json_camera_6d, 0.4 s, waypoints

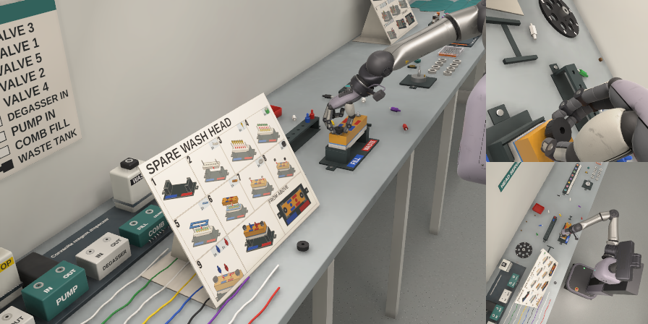R 259 -89 1490, 5 89 45, -98 -4 18, 18, tips 13 24 104, 20 54 105, 5 55 105, -8 34 52. Base. Camera 711, -5 -89 -45
{"arm": {"position": [0.259, -0.089, 1.490], "rotation": [-0.179, 0.452, -0.874, -0.983, -0.038, 0.181], "gripper": 0.018, "thumb": [0.013, 0.024, 0.104], "index": [0.020, 0.054, 0.105], "middle": [0.005, 0.055, 0.105], "ring": [-0.008, 0.034, 0.052]}, "base": [0.000, 0.000, 0.000]}

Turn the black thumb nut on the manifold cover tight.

{"arm": {"position": [0.258, -0.089, 1.490], "rotation": [-0.760, 0.326, -0.562, -0.647, -0.311, 0.696], "gripper": 0.003, "thumb": [0.014, 0.033, 0.101], "index": [0.018, 0.047, 0.103], "middle": [0.005, 0.050, 0.103], "ring": [-0.008, 0.034, 0.050]}, "base": [0.000, 0.000, 0.000]}
